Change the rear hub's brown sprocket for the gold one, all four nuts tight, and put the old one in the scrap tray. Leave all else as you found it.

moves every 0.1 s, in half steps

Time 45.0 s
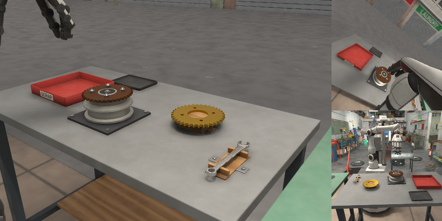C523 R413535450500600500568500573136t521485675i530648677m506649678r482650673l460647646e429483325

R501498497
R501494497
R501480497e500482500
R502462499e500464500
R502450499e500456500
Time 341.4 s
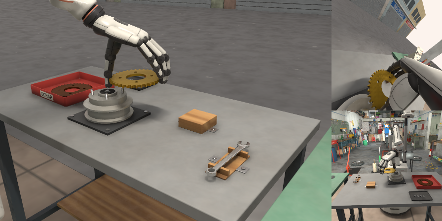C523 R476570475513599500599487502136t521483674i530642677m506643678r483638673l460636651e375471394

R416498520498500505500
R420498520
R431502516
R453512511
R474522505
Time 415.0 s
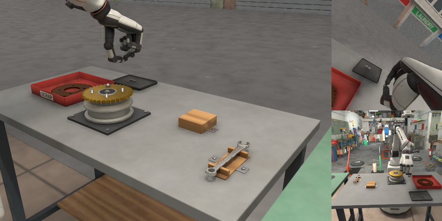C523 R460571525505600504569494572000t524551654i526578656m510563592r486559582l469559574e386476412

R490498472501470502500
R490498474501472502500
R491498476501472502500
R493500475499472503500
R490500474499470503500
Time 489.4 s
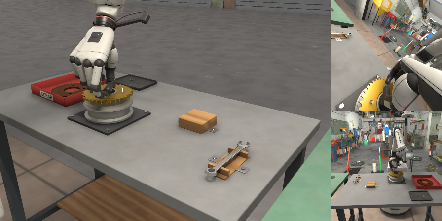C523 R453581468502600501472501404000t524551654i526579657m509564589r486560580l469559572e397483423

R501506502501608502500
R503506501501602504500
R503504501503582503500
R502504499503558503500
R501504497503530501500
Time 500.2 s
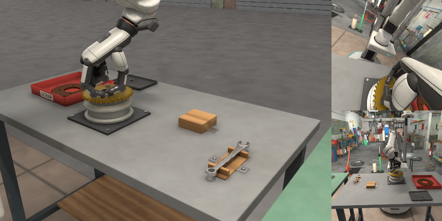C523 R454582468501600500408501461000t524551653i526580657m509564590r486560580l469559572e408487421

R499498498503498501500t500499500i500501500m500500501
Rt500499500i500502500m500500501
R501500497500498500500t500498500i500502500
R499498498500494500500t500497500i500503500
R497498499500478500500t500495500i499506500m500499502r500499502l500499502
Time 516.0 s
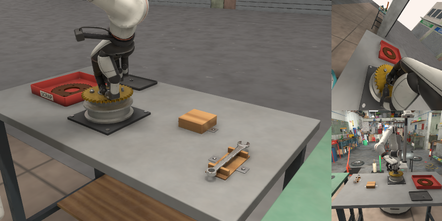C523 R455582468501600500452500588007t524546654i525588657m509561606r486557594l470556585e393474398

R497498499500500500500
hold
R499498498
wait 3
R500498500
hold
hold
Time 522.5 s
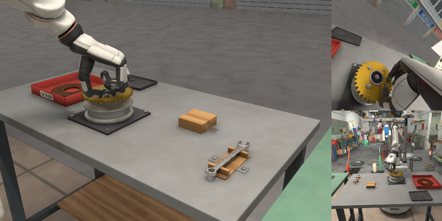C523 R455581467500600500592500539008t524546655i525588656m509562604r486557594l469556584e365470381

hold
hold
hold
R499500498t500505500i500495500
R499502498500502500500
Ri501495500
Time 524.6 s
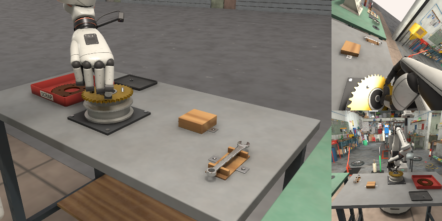C523 R453582467502600501535501406000t524551654i526579656m509562597r486558587l470557578e386477414

R501504502499604504500t501505498m500500497r500501497l500501498
R501504502499602504500t501506498i501494497m500501496r500501497l500501498
R501504504501602502500
R503504503501604502500t501507497i501493497m500501497r500501497l500501498
R503504501503604503500
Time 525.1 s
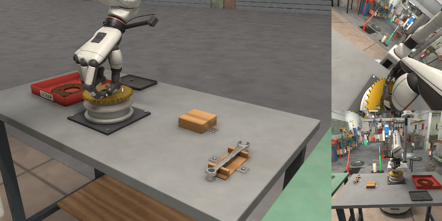C523 R453582468501600499434500425000t524552654i526580656m509564592r486559582l469559575e403487424

R504504501503598503500m500500497r500501497l500501498
R504504499503578501500
R504504499503552501500
R501504497504528501500
Rr499501499l501500499
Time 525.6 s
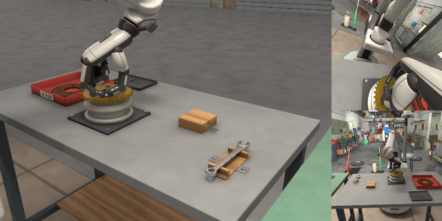C523 R454582469501600500405500470000t524551654i526580656m509563589r486560580l469560573e409487420

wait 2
Rt501504499i501496499
Rt500499500i500499500r501500500l500500501
Ri500501500
R501504497t500498500i500502500
Rt500497500i499503500
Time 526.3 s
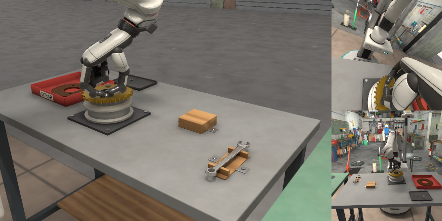C523 R454582469500600500405500469001t524550654i526580656m509563589r486561580l468560573e409487419

Rt500497500i499504500r499500500
Rt500494500i498510500m500499506r499498505l501498503
Rt501496501i499511501m500498510l500499505
Ri499510502m500498511r500496506l501497507
Ri499506502m499500509r500499507l500500505
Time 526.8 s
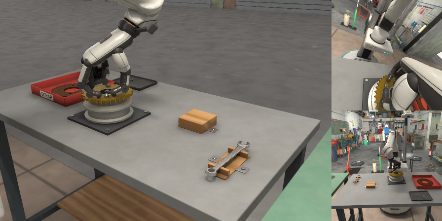C523 R454583469500600501405500469010t524544654i525590655m509561599r486558585l468558578e409487419

Rm499501506r500499506l501500502
Rt500499500r500501505l501498504
R500486500500498500500i499502502m500500502r500500503l501498504
R499460503500496500500t500502499i499501500r500500503
R501448521501478497500t501504498i501496498m500500498r500500499l501500499
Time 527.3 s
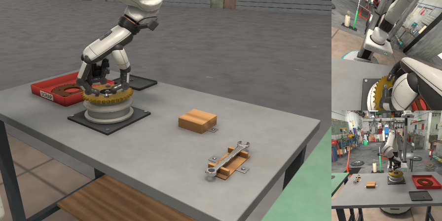C523 R454579469500600501405500468013t524544654i524594657m509562605r486557593l469556584e408487419

R504458552501450497500t500506498i501493497m500500495r500500496l501501496
R506478575501430497500t500498500i500500501m500500501r500500501l501500501
R506492581501424496500t500499501i500500501m500500502r500500502l500500501
R507498585501420496500t500496502i500500502m500500504r500500503l500499503
R507500589502414495500t500499500i500497499m500500501
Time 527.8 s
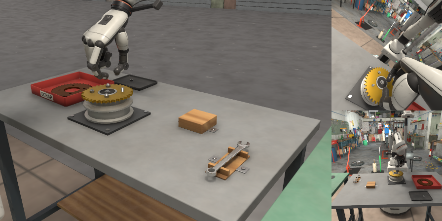C523 R456572485501600503436503424010t525546654i525591656m509561604r486557593l470556584e407495434

R508502593503410497500t500498501i500499500m500500501r500500501
R510500598505406496500t500499500
R511500600503404497500
R512496602503402497500
R512498602501404496500
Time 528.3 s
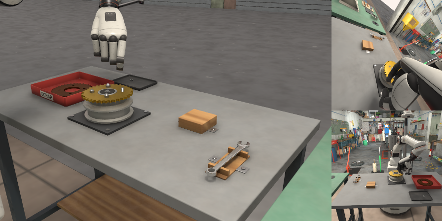C523 R458573514497600505526505403011t524544655i525590657m509561605r486557594l470555584e400505449

R510498598501406496500i500499500
R509496601500406494500
R510494598501408491500
R508496599501408491500
R508498593503412490500
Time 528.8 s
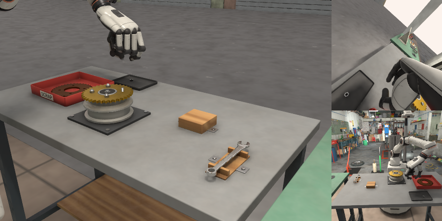C523 R461573540499600498590500457011t524544654i525590657m509561605r486557594l470555584e394508454

R507508589505416492500
R506524581505420492500
R505544562508440493500
R502560533509468497500
R500562511
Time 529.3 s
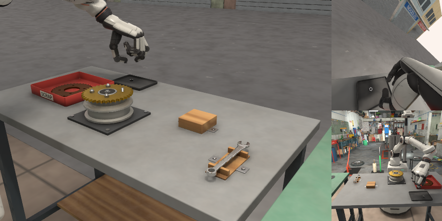C523 R462583559505600499599496517011t525544654i525590657m509561605r486557594l470555584e393505452

R500548500506498498500
R499528498
hold
R499500498
hold
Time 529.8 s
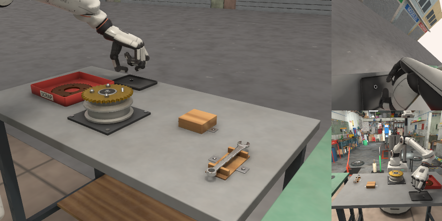C523 R462590559505600501598494517011t525544654i525590657m509561605r486557594l470555584e393505452

hold
hold
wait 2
R498514511500492500500
R494532525500486500500
R494540524500488500500
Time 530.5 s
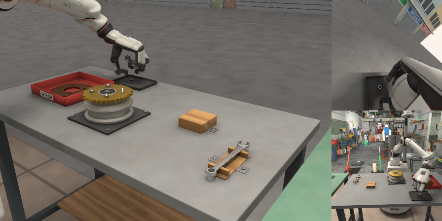C523 R462595563505600501597495524011t525544654i525590657m509561605r486557594l470555584e393508454

R497534516502492499500
R498524507503496501500
R500520500
R501514497
R501510497
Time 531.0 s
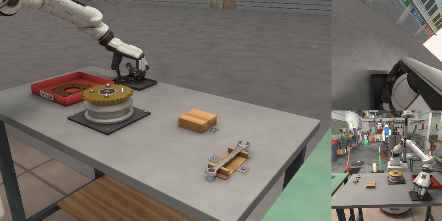C523 R461601565505600502596495526011t525544654i525590657m509561605r486557594l470555584e394511456

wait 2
R499500498t500502501i500497500
Rt500504500i500495500
hold
Rt500504500i501495500
R499498496i501495500
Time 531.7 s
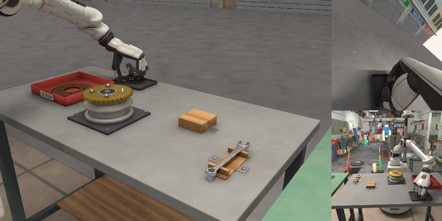C523 R461602565505600502596495526004t524548654i525585657m509561605r486557594l470555584e394511456

Ri501495500
Rt500503500i500495500
Rt500503500i500495500
Rt500499500i500498500
Rt500501499i500499499m500501499r500500499l501500499
Rt500503498i500497498m500500496r500500496l501501496
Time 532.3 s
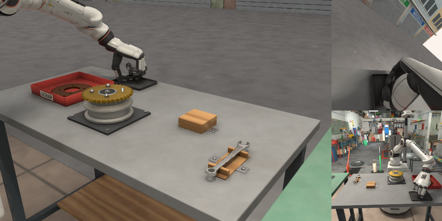C523 R461601565505600502596495526000t524549655i526579657m509561605r486557594l470555584e394511456

Rm500500495
Rt501504499i501496499m500500495r500500496l501501496
R501494497m500500495r500500496l501501496
R501488497m500500496r500500496
R501482497m500500496r500501496l500501497
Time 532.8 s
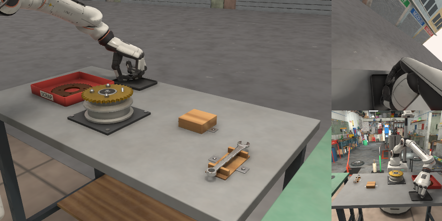C523 R461601565505600502596495526000t525551654i526578657m509562597r486557587l470557578e394511456

R501478496t500504498i500496498m500500496r500501496l500501497
R499474492
R498472488m500501497r499501497l500501498
R497468480
R497468474r499502499
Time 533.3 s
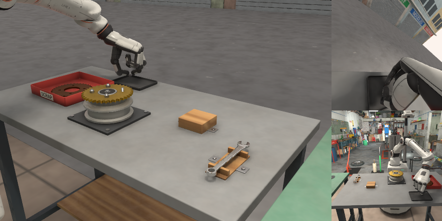C523 R461594562505600502596495526000t524551654i526578657m509563592r486558582l469558574e393506453

R500476481
hold
hold
hold
hold
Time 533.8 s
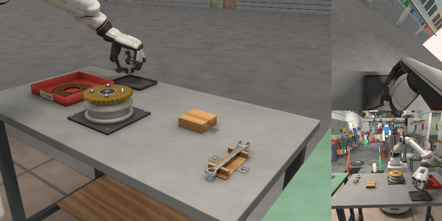C523 R461592560505600502596495526000t524551654i526578657m509563592r485559582l469559574e393504451

hold
R497474480
R496450459
R496424442500498500500
R494422432500494500500
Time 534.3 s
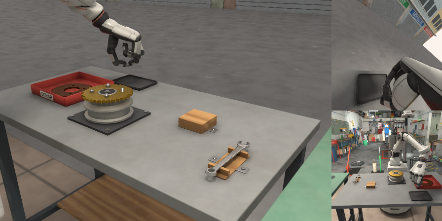C523 R460580552505600503596494527000t524551654i526578657m509563592r485559582l469559574e391495444

R497430420500478500500
R500448413498462501500
R502470418498452501500
R504486428499448503500
R504496441499452503500
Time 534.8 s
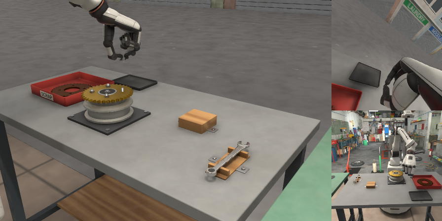C523 R460571531505600504578494562000t524551654i526578657m509563592r485559582l469559574e387479419

R506498453501460502500
R505498460501466502500
R504498464501470502500
R504498469501474502500
R504500469501474502500
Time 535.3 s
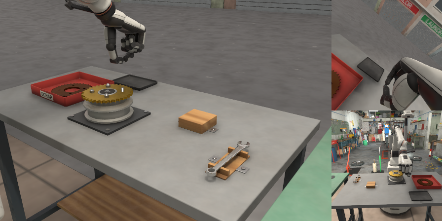C523 R461571522504600505556494582000t524551654i526578657m509563592r485559582l469559574e386475410

R504500469501474502500
R502500470501474502500
R502498470501474502500
R502498465501472502500
R503500463501468502500
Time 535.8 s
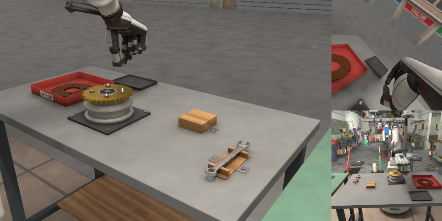C523 R462571514503600506536494593000t524550654i526578657m509563592r485559582l469559574e387474406

R505500460499464503500
R504500454499460503500
R505500449501456502500
R504500445501450502500
R505500438499446503500
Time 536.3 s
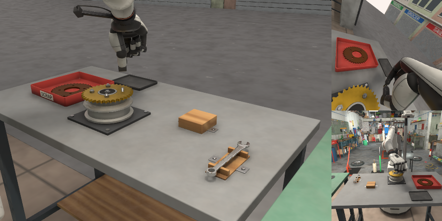C523 R463571502502600506496494600000t524550654i526578657m509563592r485559582l469559574e392475404

R506502434497442503500
R506504430497438503500
R506506434497442503500
R504512441498448505500
R502522459496464506500
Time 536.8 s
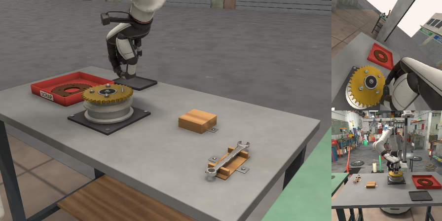C523 R465573484499600507443494582000t524550654i526578657m509563592r485559582l469559574e403479405

R502530476495480504500
R500528489494490502500
R500524494496496501500
R499516496
R499510496
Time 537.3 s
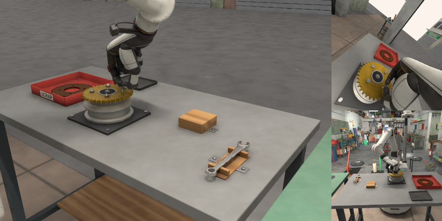C523 R465580481497600505437495578000t524551654i526578657m509563592r485559582l469559574e407482407

R499506498
hold
Rt501504499r500501499
hold
Ri501495498
R499500498500516500500m500501499r500501499l500500499
R501500497500538500500m500501498r500501498
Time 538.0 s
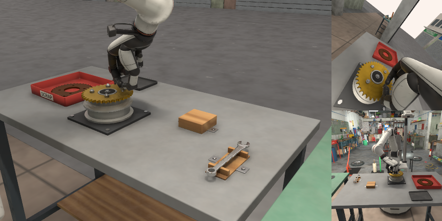C523 R465580482497600504445495583000t524551654i526578657m509563591r486561581l469559574e407481407

R501500496500562500500l500501499
R500500494499580498500
R500500494499588498500
R500500494501582497500
R498500494501574496500
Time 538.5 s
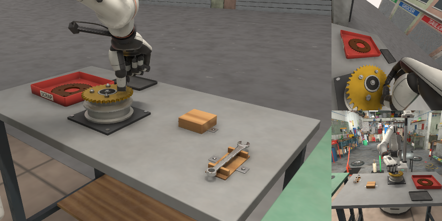C523 R466580481500600504514496599000t525551655i526578657m509564590r486561580l469560573e389473397

R498500494499564496500
R496500495499554498500
R496502495499546498500
R497502497499538496500
R497502497499534496500
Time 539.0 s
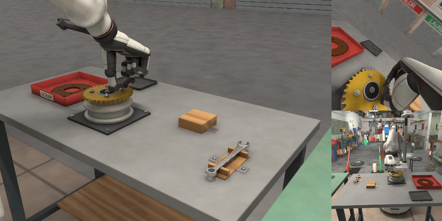C523 R466580480502600503557496582000t524551655i526578657m509564590r486561580l469560573e377471392

R497502497499528498500
R497502497500526500500
R497502499500524500500
R497502499499522498500
R497502499497524499500
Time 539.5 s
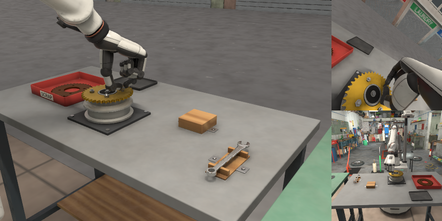C523 R466580480503600503575495566000t524551655i526578657m509564590r486561580l469560573e374470390

R497502499498524501500
R497502499500524500500
R497502497500526500500
R497502497498532501500
R496502499498538501500
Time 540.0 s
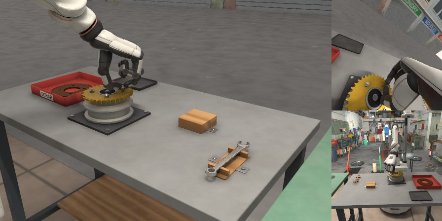C523 R465580479503600502590497544000t524551655i526578657m509564590r486561580l469560573e374470391

R496502499498550501500
R495502498497562499500
R496502499497574499500
R496502499498584501500
R496502501498590501500
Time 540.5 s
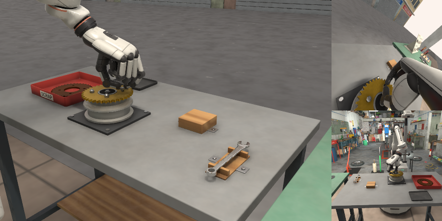C523 R464580479503600501598498479000t524551655i526578657m509564590r486561580l469560573e378472399

R496502501498594501500
R497502503499596503500
R497504503497598503500
R497504503497602503500
R499504504499604503500
